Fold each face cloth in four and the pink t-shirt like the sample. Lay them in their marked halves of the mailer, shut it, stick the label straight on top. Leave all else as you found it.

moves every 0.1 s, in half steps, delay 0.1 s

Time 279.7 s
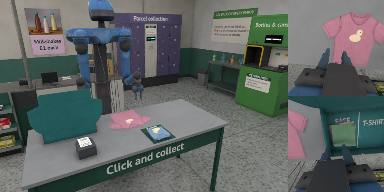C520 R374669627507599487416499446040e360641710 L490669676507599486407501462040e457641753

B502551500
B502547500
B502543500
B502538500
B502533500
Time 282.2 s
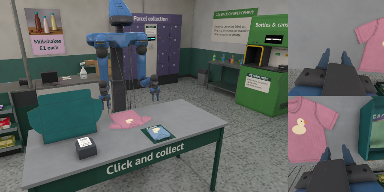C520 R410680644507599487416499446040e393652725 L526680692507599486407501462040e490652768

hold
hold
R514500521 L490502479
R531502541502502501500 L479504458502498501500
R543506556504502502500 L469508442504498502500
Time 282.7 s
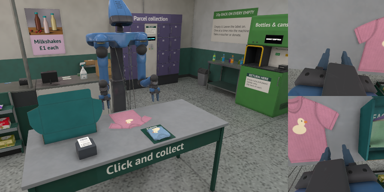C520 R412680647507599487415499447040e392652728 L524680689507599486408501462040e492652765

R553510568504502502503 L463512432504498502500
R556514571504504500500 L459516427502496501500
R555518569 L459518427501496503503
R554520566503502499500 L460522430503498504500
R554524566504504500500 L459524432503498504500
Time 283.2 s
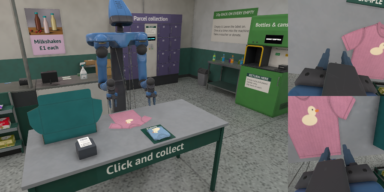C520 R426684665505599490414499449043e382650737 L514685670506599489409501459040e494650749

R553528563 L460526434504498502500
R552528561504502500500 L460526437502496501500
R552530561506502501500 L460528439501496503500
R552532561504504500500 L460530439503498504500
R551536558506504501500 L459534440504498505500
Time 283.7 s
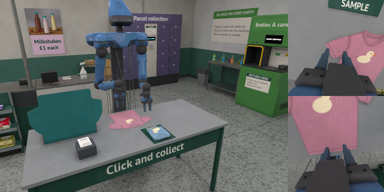C520 R440692683503600493413499451043e374649731 L502693652504600493410501457043e493646733

R550540555508502502500 L458540442507498504500
R549548552508502502500 L459546445507498504500
R547552549508502502500 L461546449504498505500
R536544539506502501500 L471538460503498504500
R525534526504502500500 L480528474503498504500
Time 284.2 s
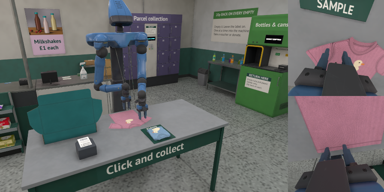C520 R453704697500600498411499454043e378651724 L491705637501600499411501455043e490636716

R513528514 L490524488
R504524505 L496524498
R501520503502500501500 L499520502
R500514500 L500514500
R500510500 L501510498
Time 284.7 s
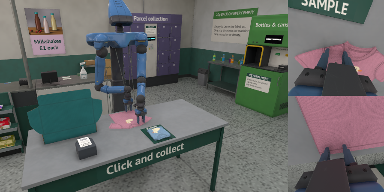C520 R456711700500600500411500454043e379651723 L489711635500600500411500454043e490634713

R500506500 L500506500
R500504500 L500502500
hold
hold
R500502500500500500494 L500502500500500500493
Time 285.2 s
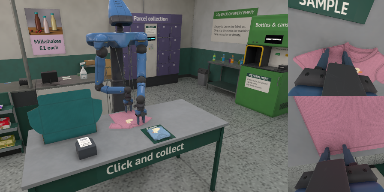C520 R456712699500600500411500454043e380651723 L489712634500600500411500454043e490633712

hold
hold
L500502500500500500504
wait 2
R500504500500500500494 L502502501501500498494
hold
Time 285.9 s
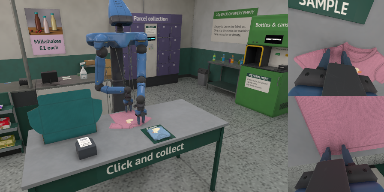C520 R456712699500600500411500454031e379651723 L489712634500600500411500454037e490633712

hold
L500502500500500500504
hold
hold
R498504499500500500494 L502502501500500500494
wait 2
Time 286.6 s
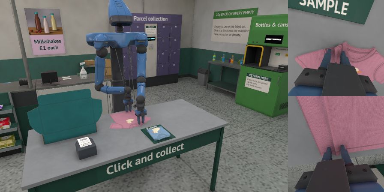C520 R456712699500600500411500454031e379651723 L489712634500600499411500454031e490634712

L500502500502500501504
hold
hold
R500504500500500500493 L500502500500500500494
hold
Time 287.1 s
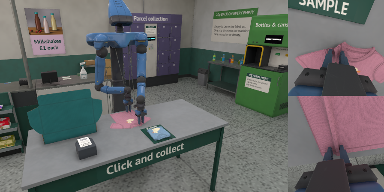C520 R456712699500600500411500454019e379651723 L489712634500600500411500454025e490633712

hold
L501502503500500500504
hold
hold
R498504499500500500494 L500502500501500498494
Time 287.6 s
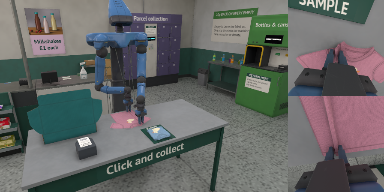C520 R456712699500600500411500454019e379651723 L489712635500600500411500454019e490633712

hold
L500502500500500500500
hold
hold
hold
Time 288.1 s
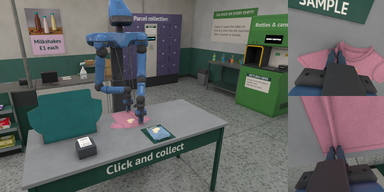C520 R456712699501600500411501454013e379651723 L489712635500600500411500454013e490633712

R497504501501500503494 L500504500500500500494
hold
R500504500500500500503 L502504501500500500503
R500504500500500500495 L502504501500500500495
hold
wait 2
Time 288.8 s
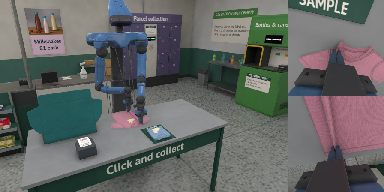C520 R456712699500600500411500454006e380651723 L489712634500600500411500454006e490633712

hold
hold
hold
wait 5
R496490498 L500490500
R495476497 L498474499
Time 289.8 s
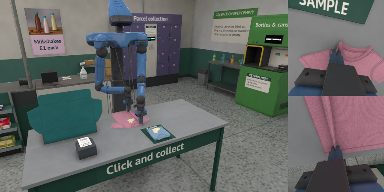C520 R456712699500600500411500454004e380651723 L489712634500600500411500454004e490633712

R491460495498500499500 L493458496498500499500
R487448495496500498500 L489448495496500498500
R483444494495500497500 L483444494495500497500
R481444493495500497500 L480444492496500495500
R479444489494500499500 L479444489496500495500
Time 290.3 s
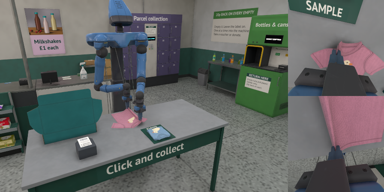C520 R453699698502600497411501454004e376650724 L486699633502600496411500454004e488636715

R474442484492500498500 L474442484495500497500
R464438482493500496500 L465438480493500496500
R456436477491500495500 L456434475491500495500
R454438476489500495500 L451436477489498495500
R453444478488500496500 L453444478489500495500
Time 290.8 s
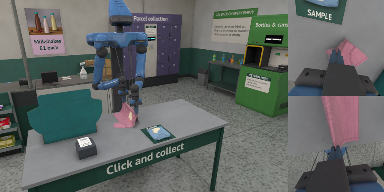C520 R445684693505599491411500454004e371649728 L478684629505599491411500454004e484634713

R460458482490500497500 L461458480491500495500
R472472485495500497500 L471472483495500497500
R483486489496500498500 L483484489496500498500
R490494493 L492492494
L496500498498500499500
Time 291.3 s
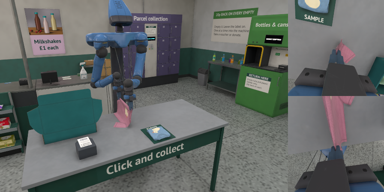C520 R435673688509598484411500454004e365646735 L468673624509598484411500454004e479631710

hold
L499500502
hold
hold
hold
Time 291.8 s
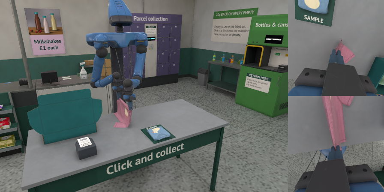C520 R434673688509598484411500454004e365646735 L468673624509598483411500454004e478631710

hold
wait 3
R500508500 L502508501502500501500
R500516500502500501500 L504518502504498502500
R503522504504500502500 L505524503504498502500
R509526505505500503500 L508526502503500504500
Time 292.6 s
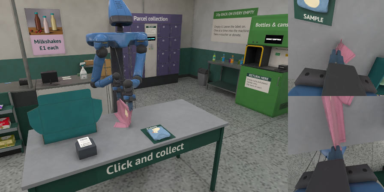C520 R434675688508598484411500454004e365646735 L468675624509598485411501454004e479631710

R514528507504500505500 L512526506504500505500
R518526509504500505500 L518524509502500505500
R521524511503500504500 L521526511501500507500
R522524514503500504500 L525524513501500507500
R524524515503500504500 L527524514501500507500
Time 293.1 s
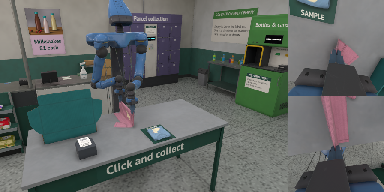C520 R439683691504599488411498454004e368647731 L473683626503599487412497453004e483633713

R527524514503500504500 L527524514501502507500
R528524515503500504500 L528524515502502505500
R528526516503500504500 L529526517502500505500
R529528517503500504500 L528528515501500507500
R530528516503500504500 L528530515499500506500
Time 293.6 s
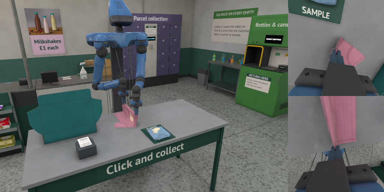C520 R447690695500600490411496454004e373650725 L481690630497599489411492454004e488637717

R530528516503500504500 L530530516499500506500
R528530515503500504500 L529530517501500507500
R528530515503500504500 L529528517501500507500
R530526516503500504500 L530526516501500507500
R529524517503500504500 L528526515502500505500
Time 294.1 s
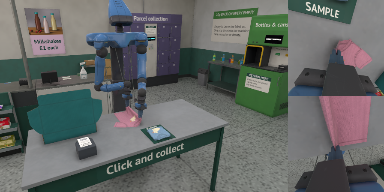C520 R455699699496600493412493454004e381651721 L489699634490599489412486454004e492640721

R530524516503500504500 L528524515502500505500
R528522515503500504500 L530522516502500505500
R528520515 L530520516
R530520516502500501500 L530520516501500503500
R529520517 L528520516
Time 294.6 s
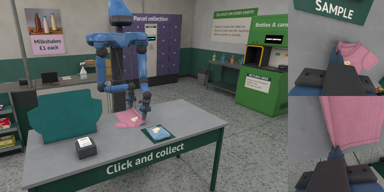C520 R463705703493600494412491454004e389652719 L497705639486599490413483454004e496641724

R529518517502500501500 L530520516502500501500
R528516515 L528518515
R523514512502500501500 L523514512
R516510508 L516510508
R507504504
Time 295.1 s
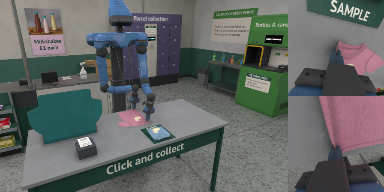C520 R470710707492600496412491454004e395652718 L504710642485598491413483454004e498642725

L502500501502500501500
hold
hold
hold
R502500501501500498510 L502500501500500500510
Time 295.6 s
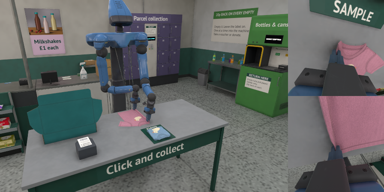C520 R471710707492600496412491454004e396652718 L505710643485599492413483454004e499641725

R503500504502500496526 L504500502500500500526
R504500505503500495500 L505496503
R509498505504500493538 L508494506500500500535
R512494506505500491500 L512490508
R512488506505500491525 L514488507500500500508
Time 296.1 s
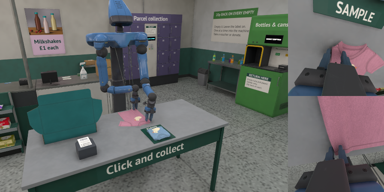C520 R473710708498600499411498454033e395652718 L507709644485599492413483454042e499642726

R509482505505500491500 L514484507501500498500
R505474503505500489500 L511476505502500496500
R496466498505500491500 L501468503504500493500
R485464494503500495500 L489464495505500489500
R472472488 L475470487503500490500
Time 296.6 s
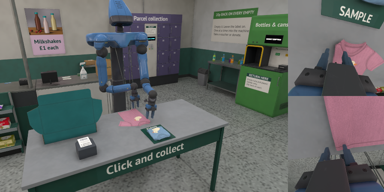C520 R473702708506600503412507454044e391652719 L508702645490599495412488454044e499642726

R464480482497500501500 L460482482502500492500
R450486474 L448488475501500494500
R440488469495500502500 L438488468499500493500
R436494467 L432492465500500491500
R436498467496500503500 L432496465502500492500
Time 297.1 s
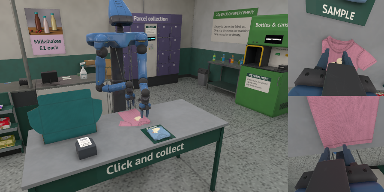C520 R459698701505600500412505453044e379651722 L493698637498600495412496454044e492639720

R436506467497502505500 L432506465503500495500
R440512469498502508500 L436512467504500497500
R452514475 L450514474503500499500
R468512484 L466512483503500499500
R485508490499500502500 L484506492
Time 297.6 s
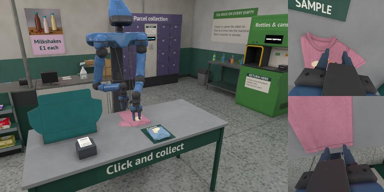C520 R445701694502600499411501454044e372649729 L478701629501600499412500453044e485631709

hold
hold
hold
R499510502502500501500 L495510497502502501500
R497520501504502502500 L490522497
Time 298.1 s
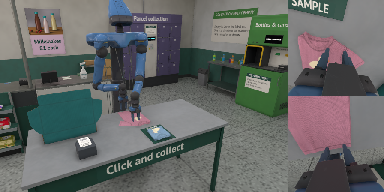C520 R444702693500600499411500454044e372649729 L477702629501600499411500454044e485629707

R497526501 L492526498502502501500
R500530500 L497530501
R500528500 L500526500
R500524500 L502524501
R499518502 L502518501
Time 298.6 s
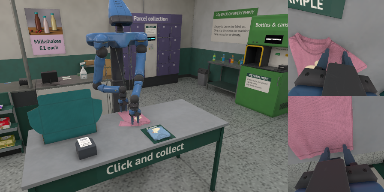C520 R444710693500600500411500455044e372649729 L477710629500600500411500455044e484626704

R499512502 L500512500
R500508500 L498508499
R500506500 L498506499
hold
hold
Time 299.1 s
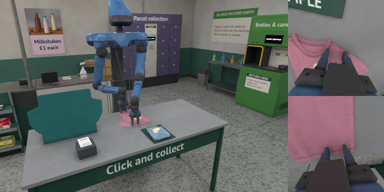C520 R444712693500600500411500455044e372649729 L476712628500600500411500455044e484625703

R500502500500500500493 L500502500500500500493
hold
hold
R500504500500500500504
R500504500500500500504
hold
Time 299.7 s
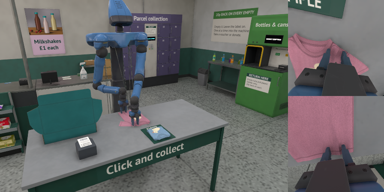C520 R444712693500600500411500455037e372649729 L476712628500600500411500455037e484625703

R500502500500500500494 L502502501500500500494
hold
hold
hold
R500504500500500500494 L500502500500500500494
hold
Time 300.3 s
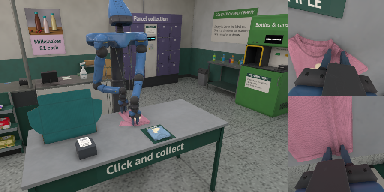C520 R444712693500600500411500455025e372649729 L477712628500600500411500455025e484625703

hold
hold
R498504499500500500494 L500502500500500500494
hold
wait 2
R500504500500500500494 L500502500500500500494
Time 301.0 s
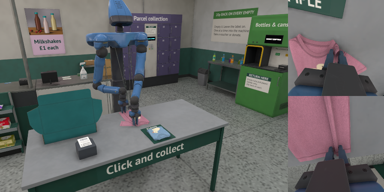C520 R444712693500600500411500455019e372649729 L476712628500600500411500455019e484625703

hold
hold
hold
R500504500500500500493 L502504501500500500493
R499504502500500500493 L502504501500500500493
R497504501501500503503 L500504500500500500503
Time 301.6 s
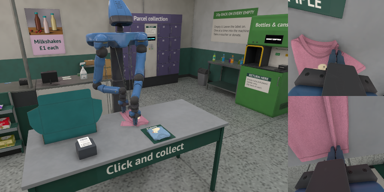C520 R444712693501600500411500455005e372649729 L476712628500600500411500455004e484625703

R498504499501500503495 L500504500500500500495
R500504500500500500500
hold
hold
hold
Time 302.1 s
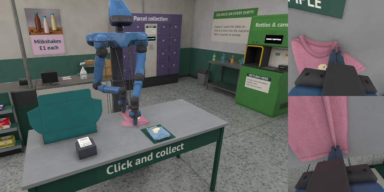C520 R444712693500600500411500455004e372649729 L476712628500600500411500455004e484625703

hold
hold
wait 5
R500492500501500498500 L503490504
R504478502502500496500 L506476505
R509462505502500496500 L509462505499500497500
